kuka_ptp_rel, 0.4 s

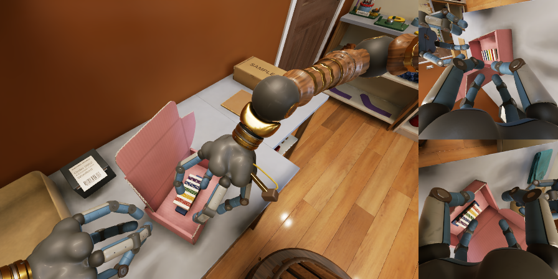R joints 41 60 -99 124 56 -64 53, 523 107 172, 14 58 -81, 83 38 41, 88, tips 0 -54 179, 54 0 179, 0 54 179, -53 0 179. L joints 79 52 -88 102 102 -83 -28, 581 253 172, -4 -79 -61, -69 47 -56, 28, tips 0 22 179, 26 0 180, 0 -25 179, -26 0 179. Torso joints 405. Base. Camera 379 229 623, 44 -46 -77, -73 -68 -1

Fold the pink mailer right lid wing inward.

R: PTP_REL {A1 13.56, A2 3.15, A3 -2.44, A4 -2.28, A5 22.02, A6 7.89, A7 -31.45}
R: GRIP(87.9)
L: PTP_REL {A1 7.47, A2 -0.46, A3 -6.54, A4 14.98, A5 -9.76, A6 4.63, A7 14.36}
L: GRIP(8.5)
L: SET_thumb({thumb_x 0.0, thumb_y -4.7, thumb_z -1.9})
L: SET_index({index_x -7.2, index_y 0.0, index_z -2.0})
L: SET_middle({middle_x 0.0, middle_y 6.3, middle_z -2.1})
L: SET_ring({ring_x 7.3, ring_y 0.0, ring_z -2.0})
